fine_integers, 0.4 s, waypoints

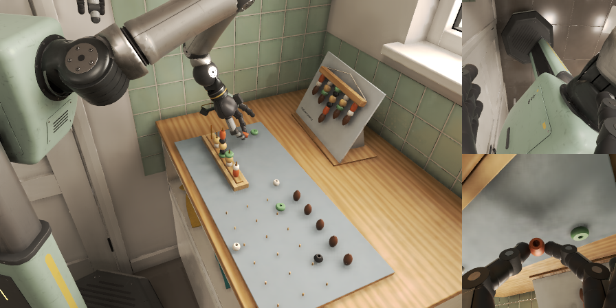R 426 -488 58, 3 -50 -87, 100 1 4, 14, tips 0 -19 145, 23 89 140, 0 13 146, -23 88 140. L 227 -168 481, -22 3 -98, -82 -55 17, 126, tips 0 76 145, 23 -74 147, 0 -74 147, -23 -74 147. Camera -516 -632 728, 77 15 -63, 20 -98 1
42647,-48834,5812,19159,19130,-4749,1415,0,-1852,14500,2303,8866,13980,0,1332,14587,-2303,8798,13996,22706,-16836,48066,26777,-14526,-3162,12610,0,7574,14486,2303,-7407,14654,0,-7407,14654,-2303,-7407,14653

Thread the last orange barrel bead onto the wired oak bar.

42199,-47907,7608,19163,22127,-2102,149,0,-1351,14400,2303,8850,14035,0,529,14286,-2303,8740,14038,22537,-16946,48066,26795,-14505,-3151,12610,0,7574,14486,2303,-7408,14653,0,-7408,14654,-2303,-7407,14654
